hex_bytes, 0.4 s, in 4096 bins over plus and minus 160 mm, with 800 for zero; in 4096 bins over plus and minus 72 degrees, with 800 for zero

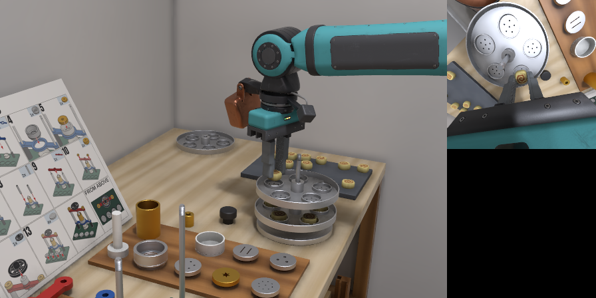R 107 423 1041, 0 100 0, -72 0 -69, 24. Camera 536, 1 35 94, 100 -2 0

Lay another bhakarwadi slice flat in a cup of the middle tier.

8128048A77FE7F57F2C79
